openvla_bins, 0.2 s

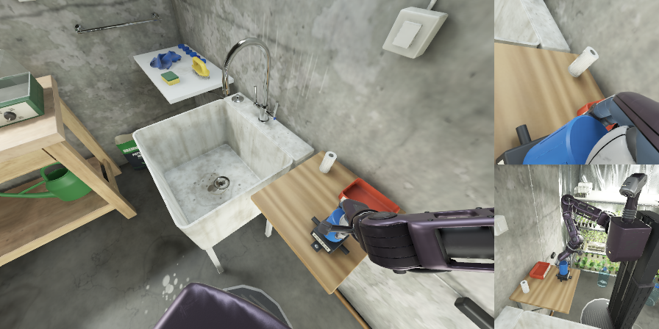R 227 147 464, 0 64 77, 37 -71 60, 48, tips 13 11 105, 17 72 105, 3 71 105, -11 63 103, -23 65 92. Base. Camera 548, 0 -63 -77

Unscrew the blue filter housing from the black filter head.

129 127 126 128 87 76 102 129 138 122 128 122 126 128 125 127 128 128 128 128 128 128 128 128 128
